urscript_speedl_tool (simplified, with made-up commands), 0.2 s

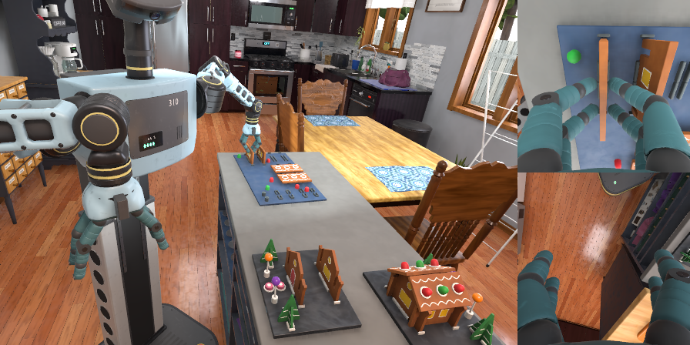R -203 362 423, 0 100 0, 80 0 60, 112, tips 19 -66 131, 19 66 131, -19 66 131, -19 -66 131. L 2 582 1480, 0 100 1, 96 0 28, 11, tips 19 12 131, 19 -15 131, -19 -14 131, -19 13 131. Base. Camera 653, 3 43 90, 100 -8 0

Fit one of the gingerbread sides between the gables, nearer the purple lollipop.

right: speedl(in_tool([0.000, 0.000, 0.000, 0.00, 0.00, 0.00]), a=5)
right: rq_move(0)
right: set_thumb([0.000, 0.000, 0.000])
right: set_index([0.000, 0.000, 0.000])
right: set_middle([0.000, 0.000, 0.000])
right: set_ring([0.000, 0.000, 0.000])
left: speedl(in_tool([0.000, 0.000, 0.000, 0.00, 0.00, 0.00]), a=5)
left: rq_move(249)
left: set_thumb([0.000, -0.016, 0.000])
left: set_index([0.000, 0.005, 0.000])
left: set_middle([0.000, 0.006, 0.000])
left: set_ring([0.000, -0.012, 0.000])
set_base([0.000, 0.000, 0.00])
